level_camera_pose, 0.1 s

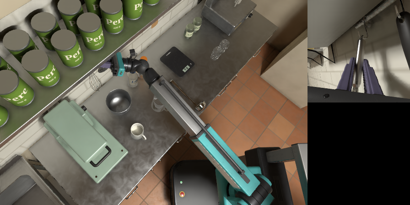R -229 869 508, -94 -32 -10, -21 34 92, 19. Camera 1408, 8 94 34, 100 -9 0
R443717377406468490479534592019

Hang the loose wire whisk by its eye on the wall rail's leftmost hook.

R441718379407463494485521597000
